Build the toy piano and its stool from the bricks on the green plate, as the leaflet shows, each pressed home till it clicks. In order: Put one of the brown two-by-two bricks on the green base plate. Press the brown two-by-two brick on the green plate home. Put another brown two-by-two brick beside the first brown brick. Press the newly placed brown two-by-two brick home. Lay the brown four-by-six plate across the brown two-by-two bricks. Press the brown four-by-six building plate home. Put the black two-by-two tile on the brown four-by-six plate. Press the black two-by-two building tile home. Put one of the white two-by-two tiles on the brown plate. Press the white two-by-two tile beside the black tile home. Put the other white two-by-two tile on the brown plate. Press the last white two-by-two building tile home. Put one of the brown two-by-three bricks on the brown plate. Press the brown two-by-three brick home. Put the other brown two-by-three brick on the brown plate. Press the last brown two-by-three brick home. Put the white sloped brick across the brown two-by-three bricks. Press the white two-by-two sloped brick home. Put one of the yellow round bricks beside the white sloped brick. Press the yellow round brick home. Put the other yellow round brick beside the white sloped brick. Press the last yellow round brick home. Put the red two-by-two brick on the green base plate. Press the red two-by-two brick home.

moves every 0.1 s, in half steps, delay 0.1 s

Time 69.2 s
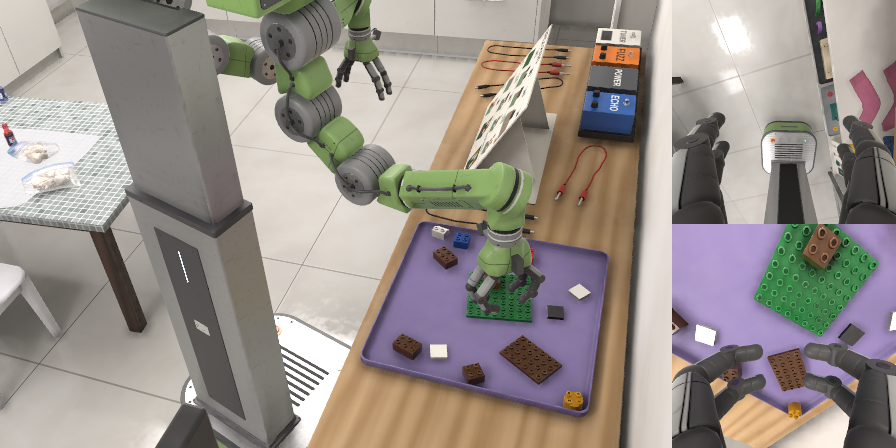C539 R557742482505599489594499535040t518472630i518528631m482528631r482472631e496699535 L497736691500600500580500440126t518574647i518426647m482426647r482574647e436689647

R446518404478512494500
R449518414478510494500
R456520425480508495500
R470520449486506496500
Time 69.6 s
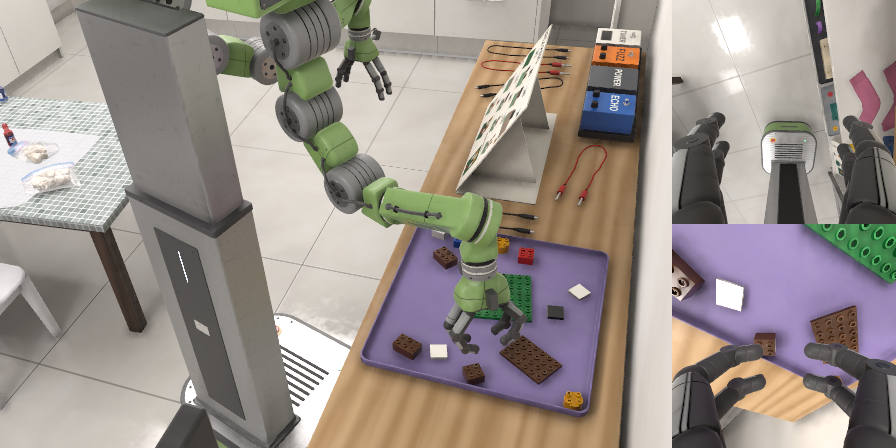C539 R546746461508596474596500527040t518472630i518528631m482528631r482472631e490703533 L497736691500600500580500440126t518574647i518426647m482426647r482574647e436689647

R483520474492504498500
R493512489
hold
hold
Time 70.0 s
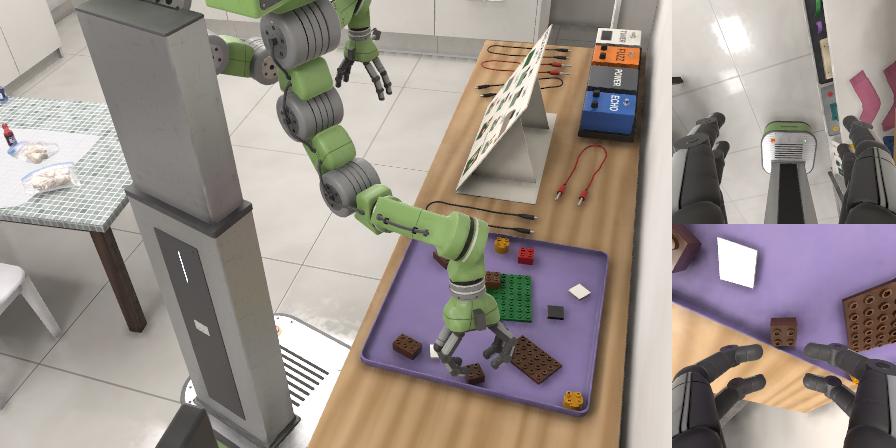C539 R542750453509594467597499524040t518472630i518528631m482528631r482472631e489704533 L497736691500600500580500440126t518574647i518426647m482426647r482574647e436689647

hold
hold
R497508501
R498518499500502500500
R500526500
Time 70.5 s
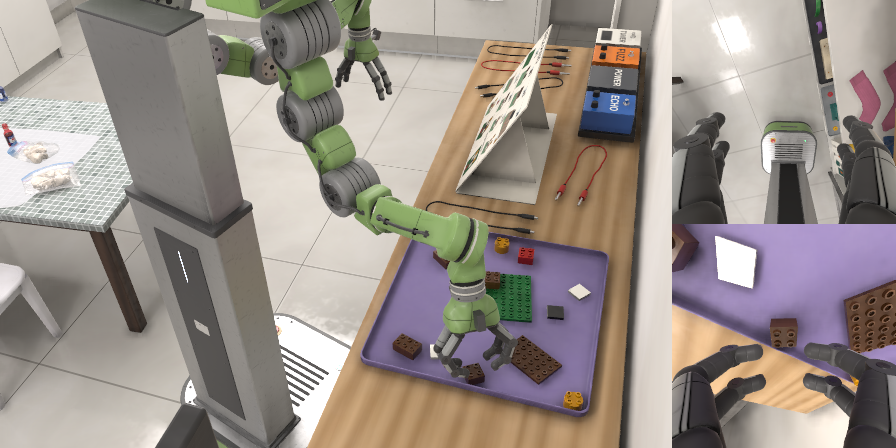C539 R542752453508594467597500524040t518472630i518528631m482528631r482472631e488705533 L497736691500600500580500440126t518574647i518426647m482426647r482574647e436689647

R500532500t500503500i500497500m500497500r500503500
R497528501t500508500i500491500m500492500r500508500
R497520501t500504500i500496500m500496500r500504500
R498510499t500501499i500496498m500496498r500504498
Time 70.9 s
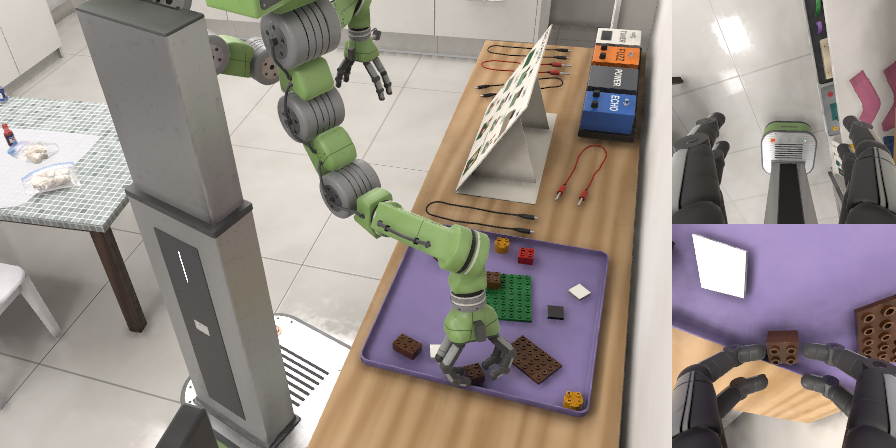C539 R542758453508594467597500523031t518477630i518524631m482524631r482476631e488706533 L497736691500600500580500440126t518574647i518426647m482426647r482574647e436689647

Rt500502498i500495497m500495497r500505497
hold
Rt500504499m500496499r500504499
R497498501t500504500i500495499m500497500r500503500
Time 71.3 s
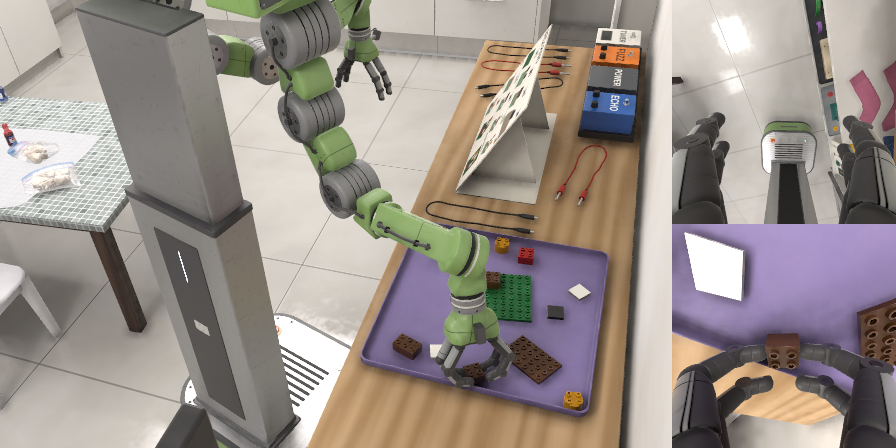C539 R542759453508594467597500523028t518478629i518522629m482519628r482481628e488706533 L497736691500600500580500440126t518574647i518426647m482426647r482574647e436689647

Ri500494499
Rt500504499m500498500r500502500
R498494499t500505499i500493498m500498500r500502500
R498488503500502500500r500502500
R504480521500506500500
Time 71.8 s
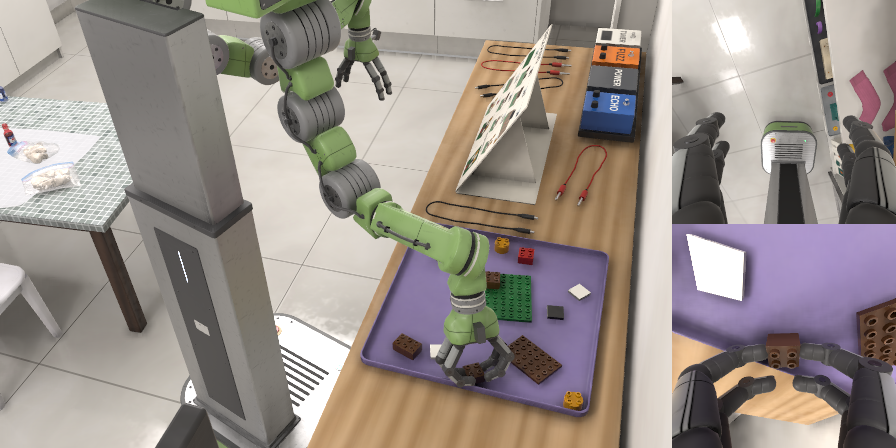C539 R542758453508594467597500523027t518478630i518522630m482516628r482484628e488706533 L497736691500600500580500440126t518574647i518426647m482426647r482574647e436689647

R513476545500514500500
R524478580500522500500
R532486606500530500500
R535490617500532500500
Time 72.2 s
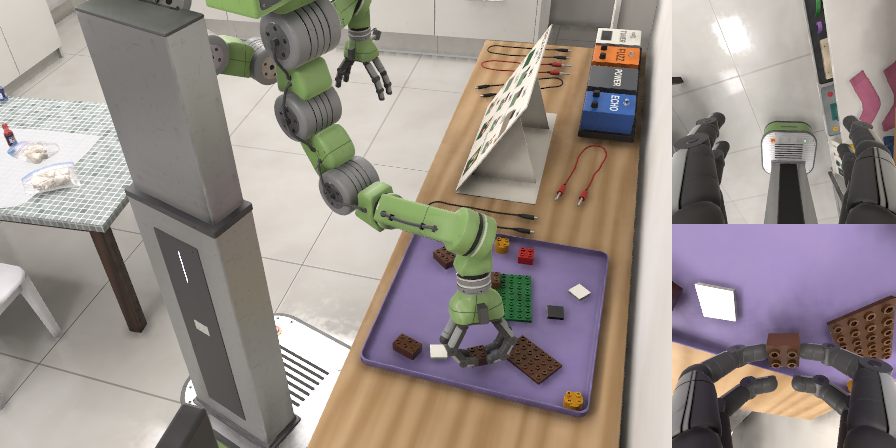C539 R545754463505594466599500513027t518479631i518522630m482515628r482485628e488706538 L497736691500600500580500440126t518574647i518426647m482426647r482574647e436689647

R535492617500532500500
R530494602502530501500
R524500584503526499500
R517508557503516499500
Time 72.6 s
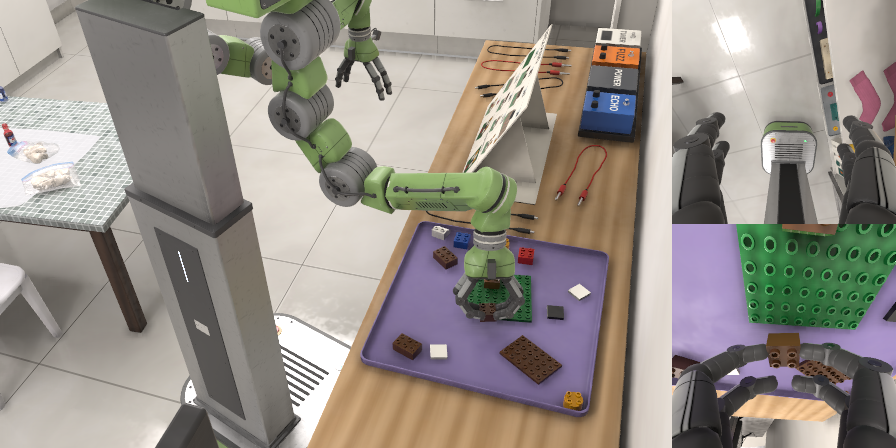C539 R552752488496594465599500490027t518479631i518522630m482515628r482485628e488707545 L497736692500600500580500440126t518574647i518426647m482426647r482574647e436689647

R508514533502508501500
R502510513500504500500
R498502503501502498500
R498498499
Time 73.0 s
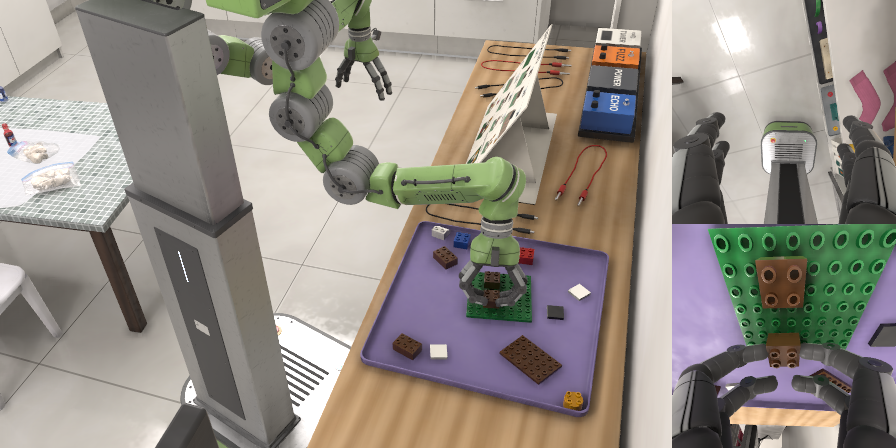C539 R555755496493594466598500481027t518479631i518522630m482515628r482485628e489707547 L497736691500600500580500440126t518574647i518426647m482426647r482574647e436689646

hold
hold
hold
R497502501
R496504500
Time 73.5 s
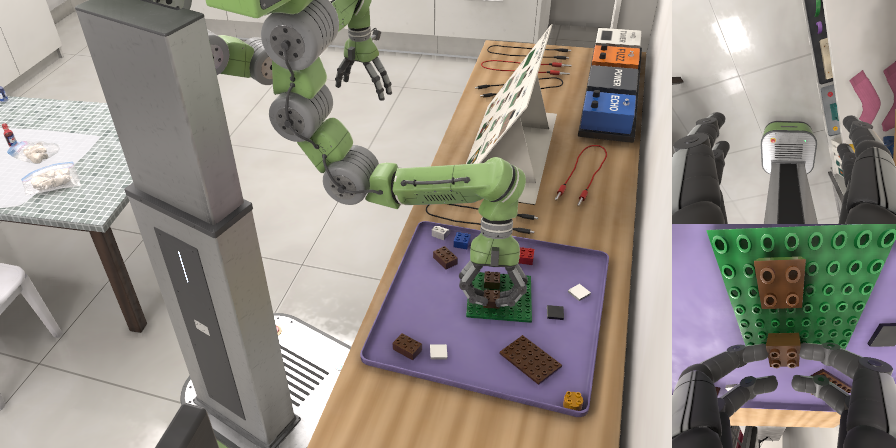C539 R555755496493594466598500481027t518479631i518522630m482515628r482485628e489707547 L497736691500600500580500440126t518574647i518426647m482426647r482574647e436689647

R497504498500502500500
R498504499
hold
R497502501
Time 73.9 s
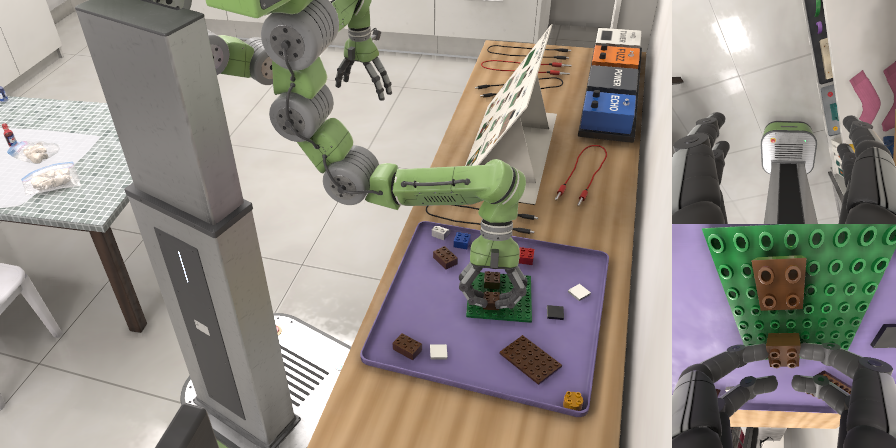C539 R555756496493594466598500480027t518479631i518522630m482515628r482485628e489707547 L497736691500600500580500440126t518574647i518426647m482426647r482574647e436689647

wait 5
Rt500502499i500496499
R498498499t500499500i500499500
Ri500501500m500501500r500499500
Rt500498500i500502500m500502500r500498500
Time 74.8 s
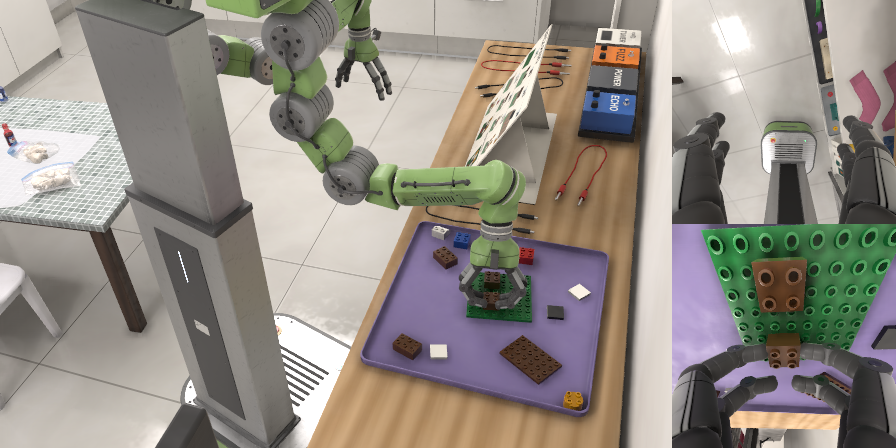C539 R555756496493594467598500480028t518478631i518522631m482515628r482485628e489707547 L497736691500600500580500440126t518574647i518426647m482426647r482574647e436689647

Rt500498500i500503500m500503500r500497500
Rt500497500i500503500m500504500r500496500
R497498501t500495500i500506500m500509501r500491501
Rt500497500i500503500m500509502r500491502
hold
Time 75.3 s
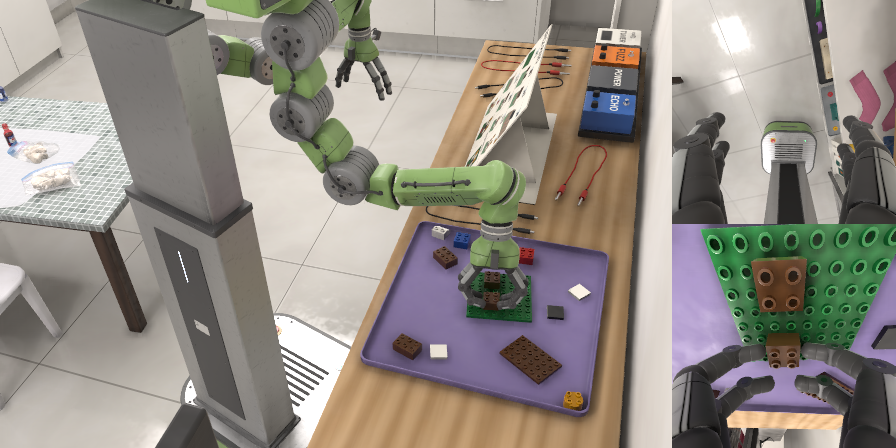C539 R555756496493594466598500480036t518474631i518526631m482520628r482481628e489707547 L497736691500600500580500440126t518574647i518426647m482426647r482574647e436689647

Rr500496502
Rm500502501r500498501
hold
Rr500499500
hold
R498494499505500499500
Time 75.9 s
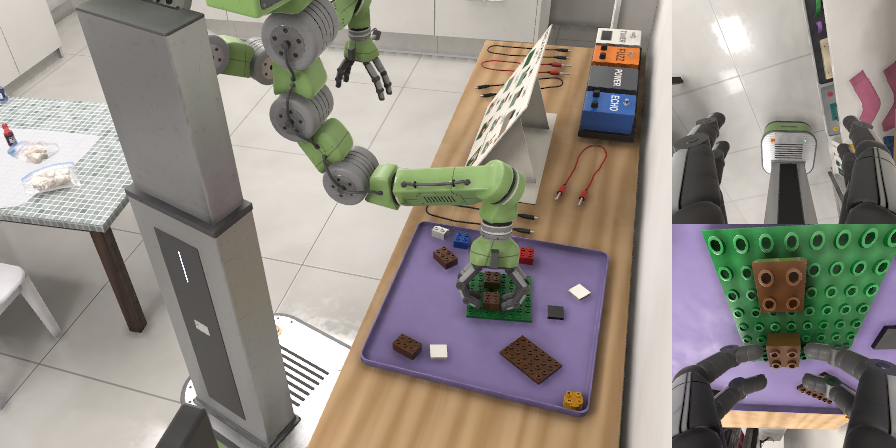C539 R555756496493594466598500480039t518472631i518528631m482527631r482473631e489707547 L497736691500600500580500440126t518574647i518426647m482426647r482574647e436689647

R498490496514498497500
R497488493522498495500
R497486493529500494500
R499484495529500494500
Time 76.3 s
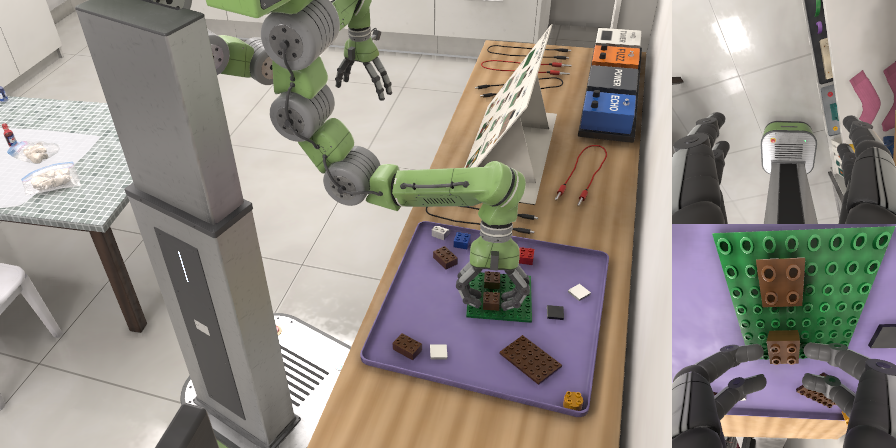C539 R555755496495597475598500481039t518472631i518528631m482527631r482473631e490706545 L497736691500600500580500440126t518574647i518426647m482426647r482574647e436689647

R499486495526498495500
R498490496518498497500t500506500i500494500m500494500r500506500
R497496498508500498500t500512500i500489500m500489500r500511500
R497502501t500512500i500488500m500488500r500512500
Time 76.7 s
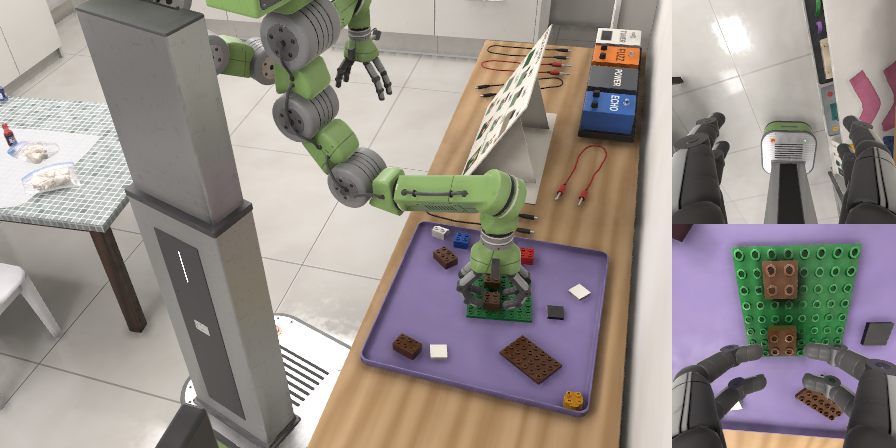C539 R555752495499600494598500482037t518473631i518527631m482526631r482473631e493704540 L497736691500600500580500440126t518574647i518426647m482426647r482574647e436689647

R497502501t500509500i500488500m500489500r500511500
Rt500505500i500495500m500495500r500505500
R497500501t500498500i500499500m500499500r500501500
R497502501t500497499i500496498m500495498r500505498
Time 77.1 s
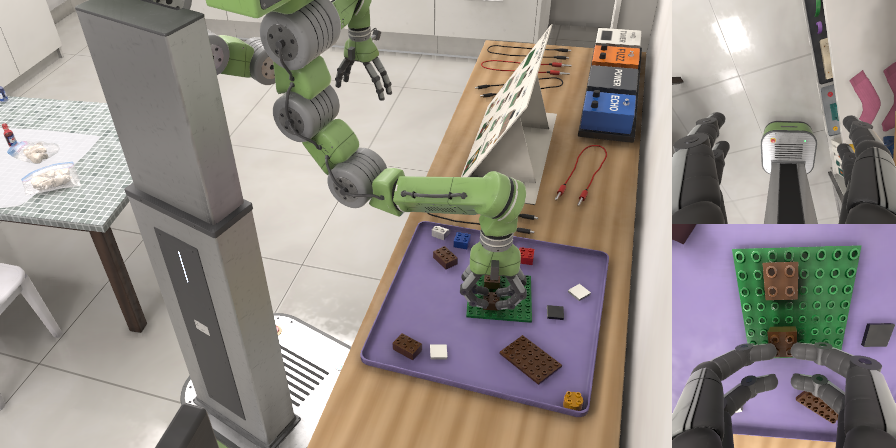C539 R555753495499600495598500482012t518486631i518514631m482514631r482486631e492704540 L497736691500600500580500440126t518574647i518426647m482426647r482574647e436689647

R498502499t500499500i500498500m500498500r500502500
R498504499t500500499i500499499m500499499r500501499
R498508499t500504499i500496499m500497499r500503499
R498512499t500501500i500500501m500500501r500500501
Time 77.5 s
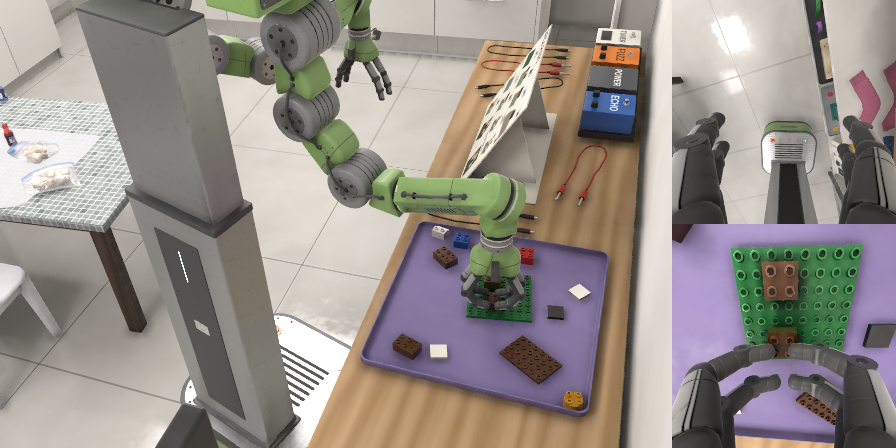C539 R555754496499600495598500482012t518484631i518512630m482511630r482488630e492705540 L497736691500600500580500440126t518574647i518426647m482426647r482574647e436689647

R496516500t500502500i500497499m500497499r500503499
R496520500t500503500i500496499m500495498r500505498
R496524500
R497528501i500497500
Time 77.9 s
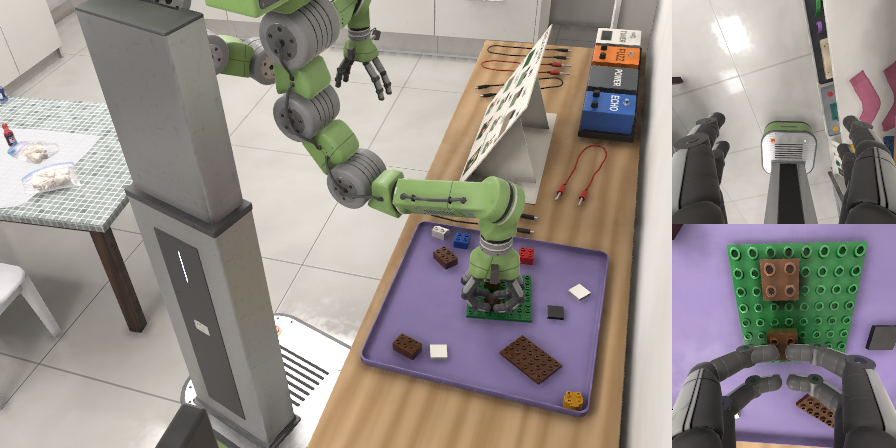C539 R555756495500600495598499482004t518488627i518509628m482509629r482491629e492705540 L497736692500600500580500440126t518574647i518426647m482426647r482574647e436689647

R496532502501500503500i500499501m500499499r500501499
R493534503t500499504i500501503m500501500r500499500
Rt500498505i500502504m500502501
R493534503t500497505i500503505r500498501
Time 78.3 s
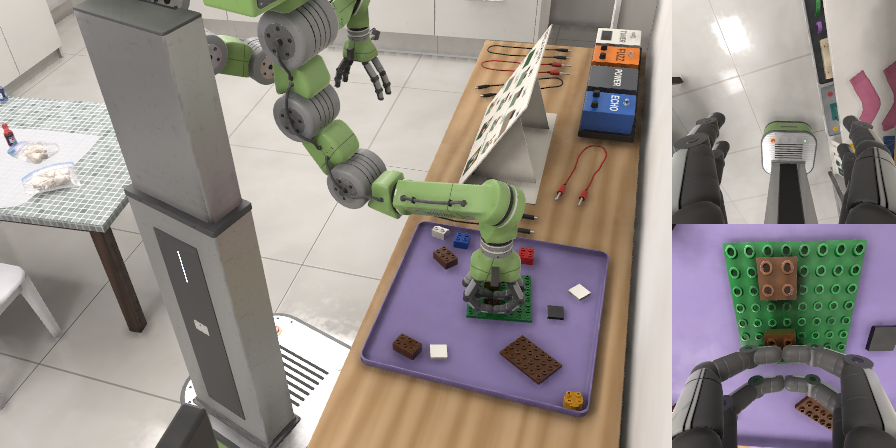C539 R556756495501600496598499482000t518491624i518506625m482507628r482493628e493705540 L496736692500600500580500440126t518574647i518426647m482426647r482574647e436689647

hold
Ri500502504r500499500
R493534503t500498505i500501504m500499499r500501499
Rr500502499
Ri500500504m500498499
Rt500499505m500498499r500502499
R493526503r500501500
R493514503
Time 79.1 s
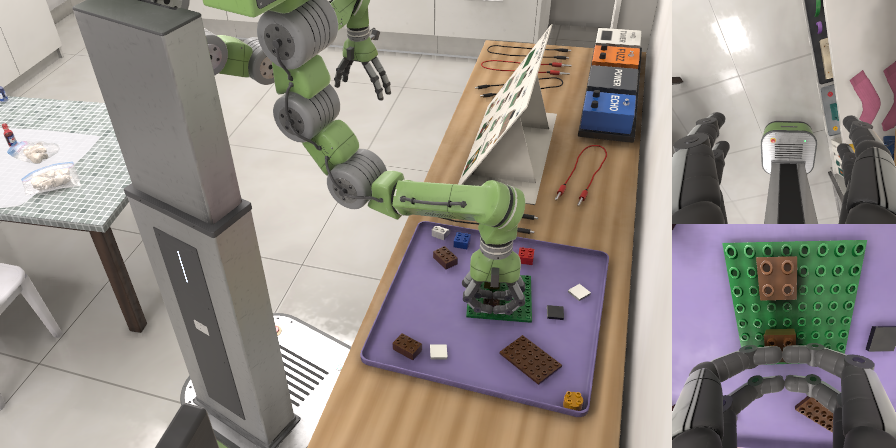C539 R556757495501600496598498482000t518491624i518506624m482507628r482493628e493705540 L496736692500600500580500440126t518574647i518426647m482426647r482574647e436689647

R494494499498498503500t500496506i500503505m500502501r500498501
R496468495496494502500t500486509i500513509m500513506r500488506
R507456474497480501500t500477509i500526510m500525509r500475509
R522466443500456500500t500476507i500528508m500528508r500472508
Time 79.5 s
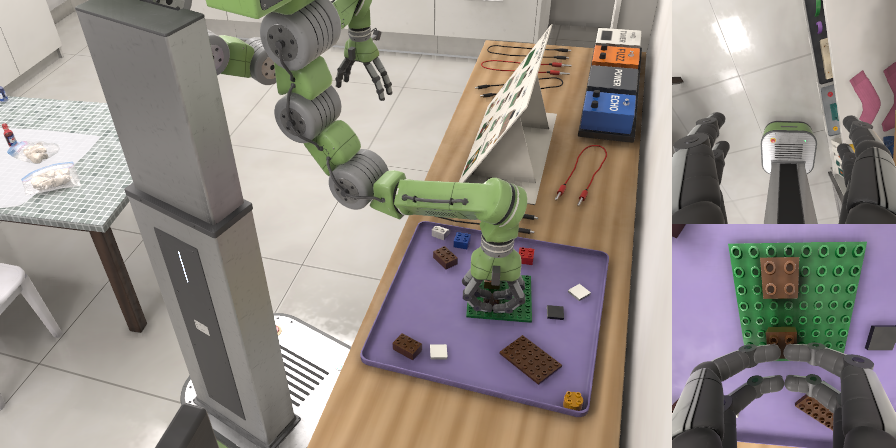C539 R556754495499600496599500484006t518487630i518510629m482510630r482490630e493705540 L497736691500600500580500440126t518574647i518426647m482426647r482574647e436689647

R531484421504438500500i500520505
R537494411504430500500
R536500412502432501500
R535502418502436501500
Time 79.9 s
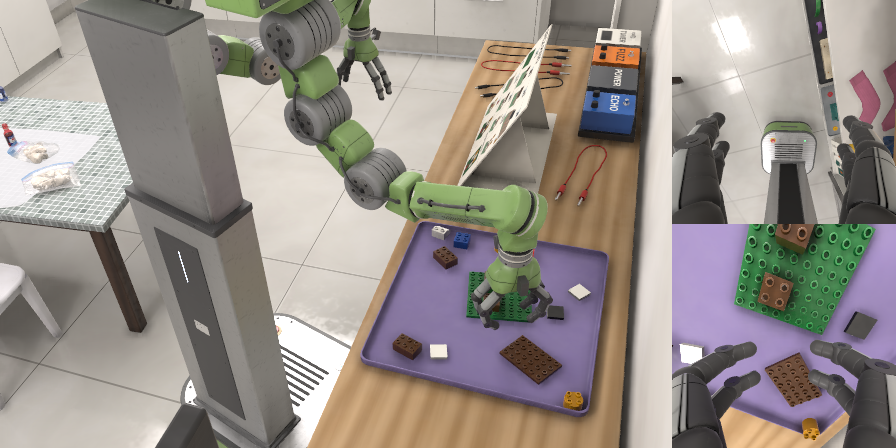C539 R562749480500600498597500525056t518464637i518536638m482536638r482464638e503698529 L497736691500600500580500440126t518574647i518426647m482426647r482574647e436689647

R525506438503450499500
R515510463501470498500
R505510484498486499500t500499501
hold
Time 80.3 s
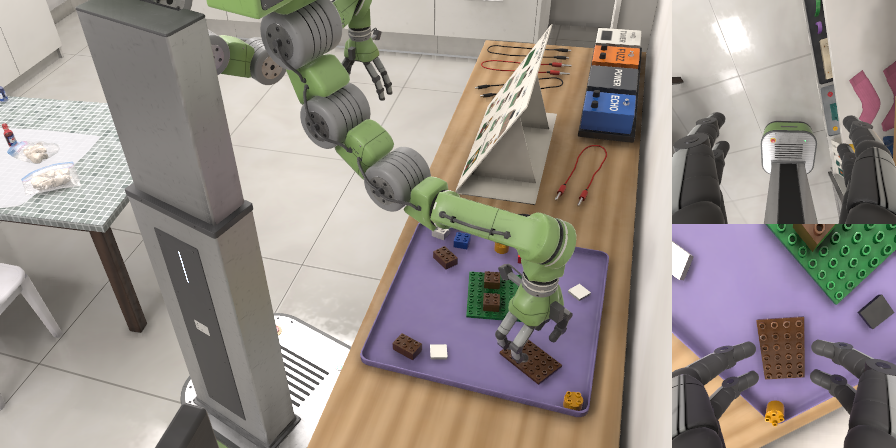C539 R569751466500600501581500558057t518463637i518537638m482537638r482463638e511690518 L497736691500600500580500440126t518574647i518426647m482426647r482574647e436689647

R497500501
hold
hold
hold
hold
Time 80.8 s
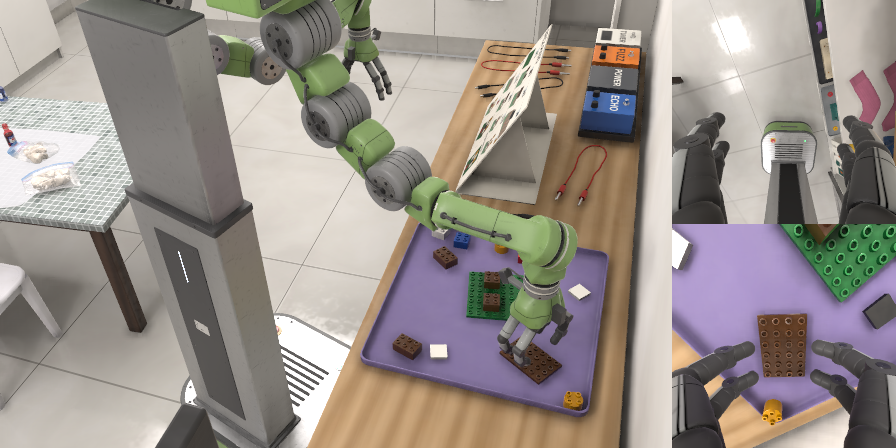C539 R569752465500600500580500560058t518462638i518537638m482537638r482463638e512690517 L497736691500600500580500440126t518574647i518426647m482426647r482574647e436689647

R497508501
R497520501
R496528500
R496532500501500498500
